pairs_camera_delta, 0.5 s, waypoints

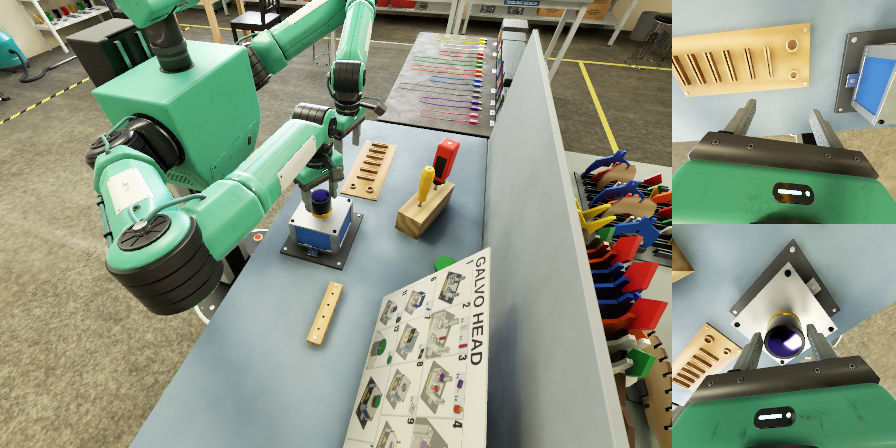R -37 -60 756, 3 66 75, -78 49 -39, 65. L 35 -223 902, 3 66 75, -57 63 -53, 80. Base. Camera 666, -3 -66 -75

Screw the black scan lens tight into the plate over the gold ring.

R: position x=+0 y=+0 z=+0 rotation rx=+0.0 ry=-0.6 rz=-0.6 grip=-36 | L: position x=+0 y=+0 z=+0
